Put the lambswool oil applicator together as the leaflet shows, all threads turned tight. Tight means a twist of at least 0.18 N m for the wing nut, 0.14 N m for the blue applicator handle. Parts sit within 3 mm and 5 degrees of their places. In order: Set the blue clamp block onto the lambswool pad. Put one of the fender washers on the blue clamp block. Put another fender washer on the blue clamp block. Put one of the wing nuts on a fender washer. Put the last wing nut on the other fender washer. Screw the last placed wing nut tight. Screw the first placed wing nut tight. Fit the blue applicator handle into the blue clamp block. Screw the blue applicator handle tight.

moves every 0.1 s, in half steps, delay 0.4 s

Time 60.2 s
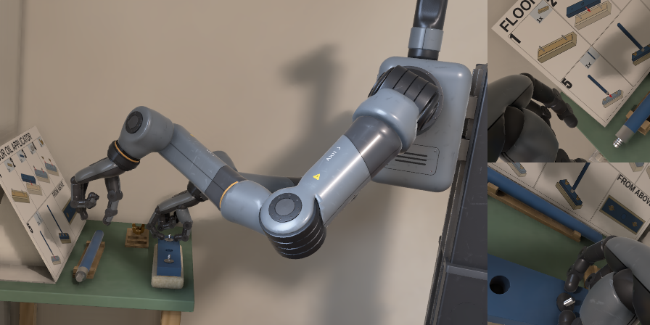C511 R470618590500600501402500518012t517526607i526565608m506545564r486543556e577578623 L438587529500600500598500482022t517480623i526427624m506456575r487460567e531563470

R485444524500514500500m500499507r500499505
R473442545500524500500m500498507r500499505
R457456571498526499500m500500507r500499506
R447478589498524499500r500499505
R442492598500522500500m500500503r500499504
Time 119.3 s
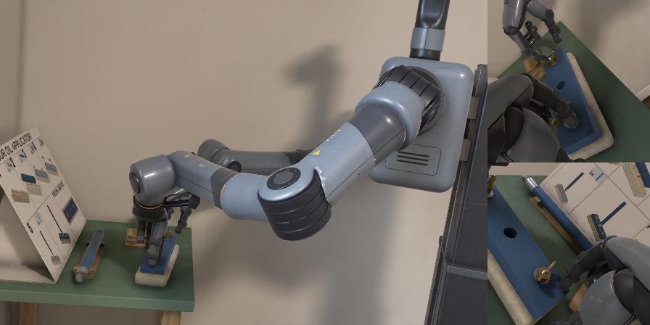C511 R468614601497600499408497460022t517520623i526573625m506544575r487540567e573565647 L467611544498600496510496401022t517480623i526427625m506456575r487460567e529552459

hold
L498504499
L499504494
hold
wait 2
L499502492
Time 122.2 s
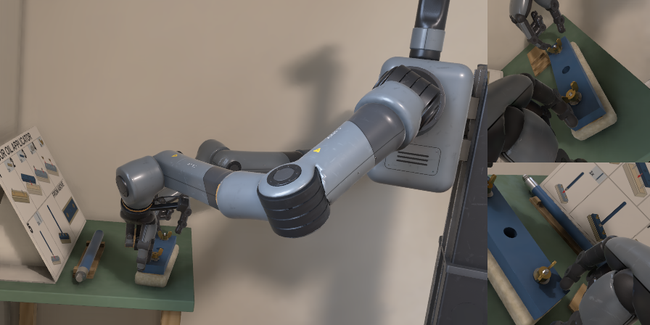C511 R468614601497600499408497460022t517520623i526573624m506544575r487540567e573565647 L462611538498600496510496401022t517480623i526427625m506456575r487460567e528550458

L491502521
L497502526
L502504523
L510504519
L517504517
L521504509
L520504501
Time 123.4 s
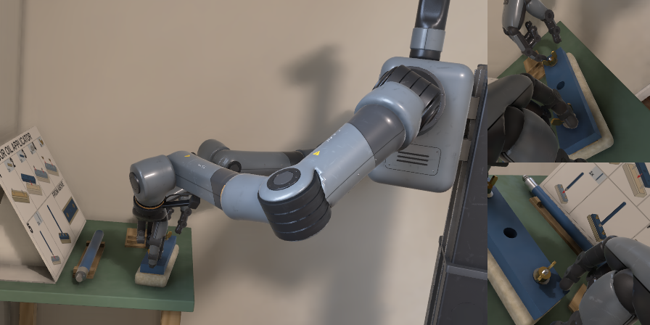C511 R468614601497600499408497460022t517520623i526573625m506544575r487540567e573565647 L468611544498600496510496401022t517480623i526427625m506456575r487460567e529552459

hold
L495504496
L498504493
hold
hold
L496504499
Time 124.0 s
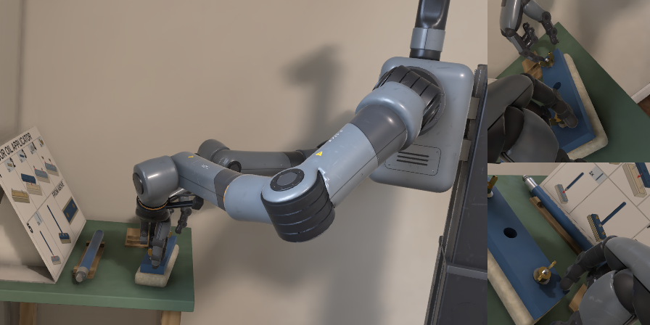C511 R468614601497600499408497460022t517520623i526573625m506544575r487540567e573565647 L468611543498600496510496401022t517480623i526427625m506456575r487460567e530552458

hold
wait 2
L499502492
L501502483
L497502479
L488504480
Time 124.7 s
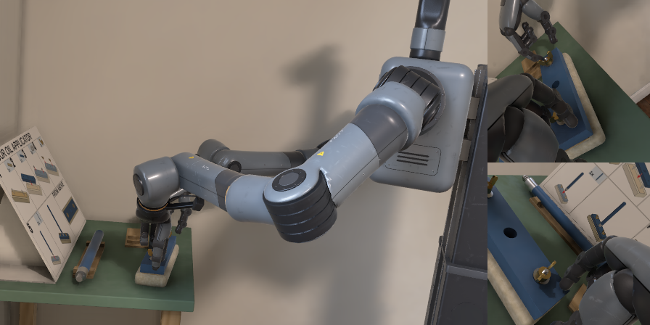C511 R468614601497600499408497460022t517520623i526573625m506544575r487540567e573565647 L469611542498600496510496401022t517480623i526427625m506456575r487460567e530552457

L480504481
L476504485
L473504495
L470504501
L476502506
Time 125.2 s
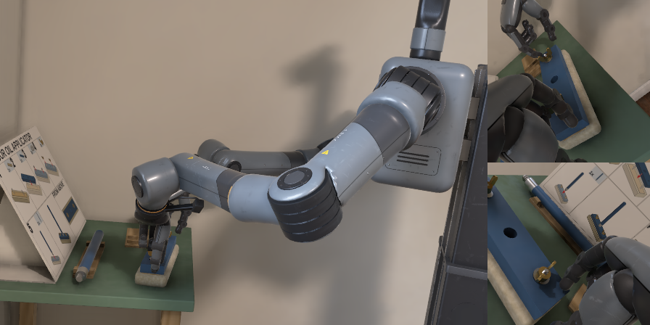C511 R468614601497600499408497460022t517520623i526573625m506544575r487540567e573565647 L468611537498600496510496401022t517480623i526427625m506456575r487460567e532550455

L482504509
L489504507
hold
hold
hold
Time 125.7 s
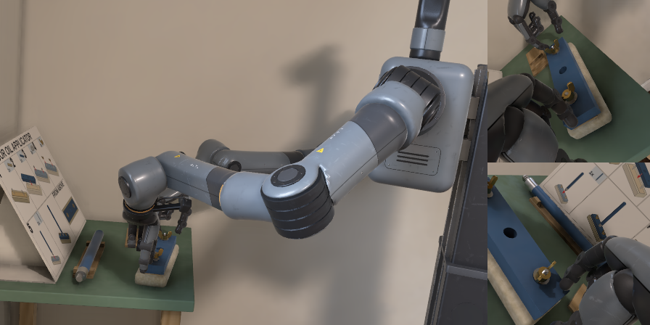C511 R468614601497600499408497460022t517520623i526573625m506544575r487540567e573565647 L463611537499600496510496401022t517480623i526427625m506456575r487460567e529550457

L492502504
L491502505
hold
L495504503
hold
hold
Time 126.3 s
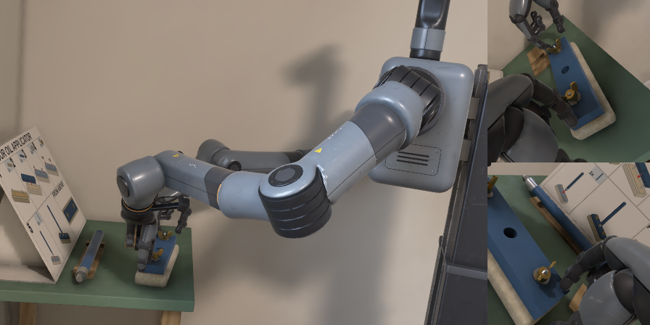C511 R468614601497600499408497460022t517520623i526573625m506544575r487540567e573565647 L462611538498600496510496401022t517480623i526427625m506456575r487460567e528550458

L492504509
L491504521
L495504525
L502504523
L510504519
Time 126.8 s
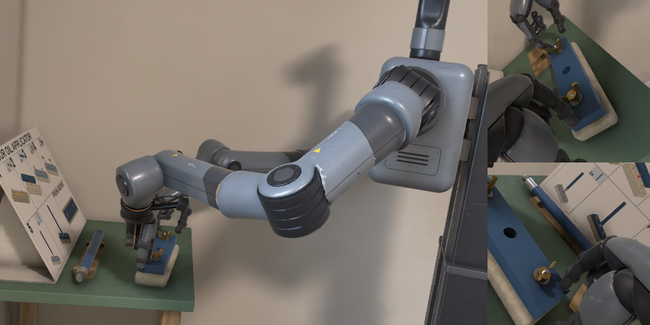C511 R468614601497600499408497460022t517520623i526573625m506544575r487540567e573565647 L461611539498600496510496401022t517480623i526427625m506456575r487460567e528551459

L517502517
L521504509
L522504502i500498501e508494484
L517504496
L509504492i500498501
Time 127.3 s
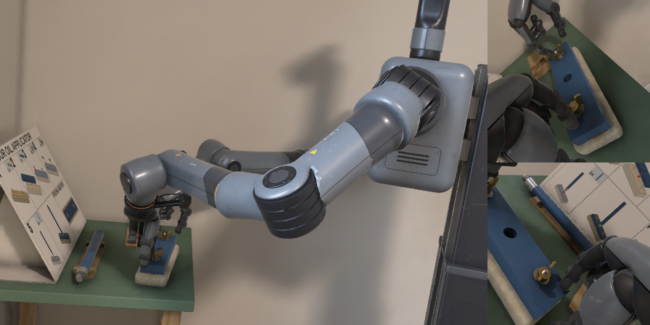C511 R468614601497600499408497460022t517520623i526573625m506544575r487540567e573565647 L464611544498600496510496401021t517480623i526429624m506456575r487460567e527552461

hold
hold
Li500501499
hold
L496502499
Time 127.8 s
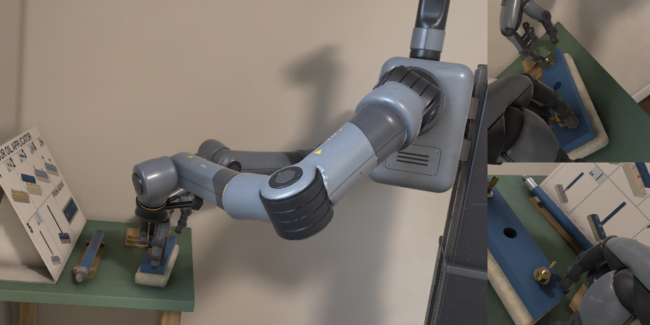C511 R468614601497600499408497460022t517520623i526573625m506544575r487540567e573565647 L468611543498600496510496401022t517480623i526427626m506456575r487460567e529551458

L498502496
L499502494
L498502496
hold
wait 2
L498504490
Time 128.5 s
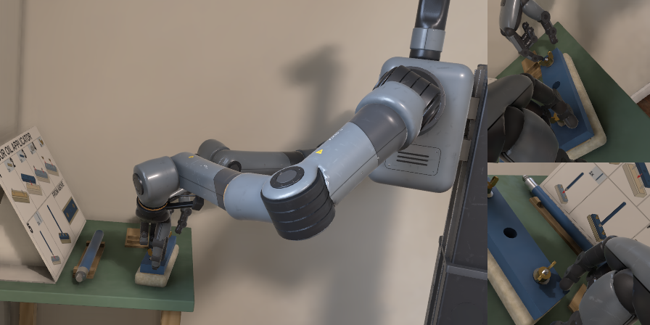C511 R468614601497600499408497460022t517520623i526573625m506544575r487540567e573565647 L469611543498600496510496401022t517480623i526428625m506456575r487460567e530551457

L501504480
L496504476
L488504477
L478504482
L475504487
L473502495
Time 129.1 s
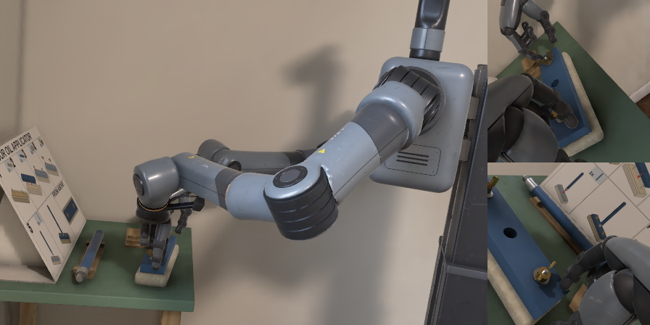C511 R468614601497600499408497460022t517520623i526573625m506544575r487540567e573565647 L469611540498600496510496401022t517480623i526428625m506456575r487460567e531550455

L472502503
L476504506
L484504507
L489504507
hold
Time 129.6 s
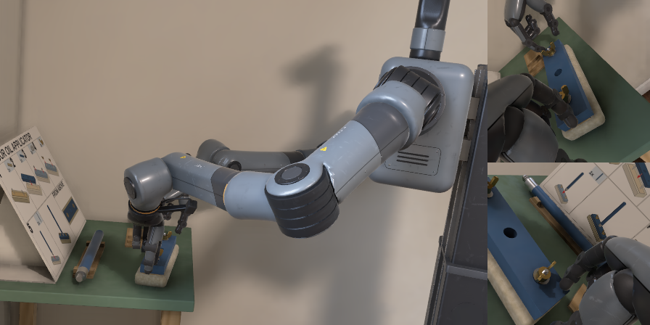C511 R468614601497600499408497460022t517520623i526573625m506544575r487540567e573565647 L464611536498600496510496401022t517480623i526428625m506456575r487460567e529549456

hold
hold
L496484499
L494464501500504500500
L495448506501520498500
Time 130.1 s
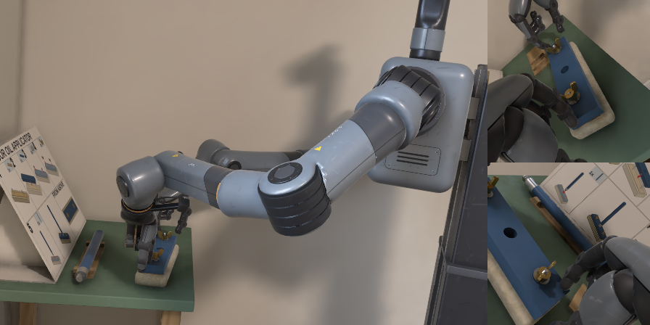C511 R468614601497600499408497460022t517520623i526573625m506544575r487540567e573565647 L462611537498600496510496401022t517480623i526428625m506456575r487460567e528550458

L498444514501540498500
L497452529501556498500
L498466546503564497500
L502486564502568494500
L501506571501566496500
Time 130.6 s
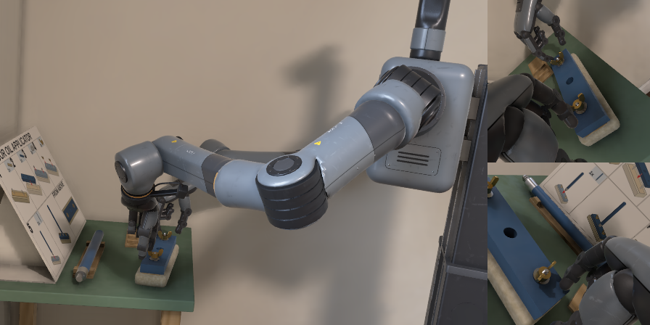C511 R468614601497600499408497460022t517520623i526573625m506544575r487540567e573565647 L462601539498600497495497400022t517480623i526428625m506456575r487460567e525546458

L501526558501562496500
L499538538501554498500
L497542519501536498500
L495540506500520500500
L496526499
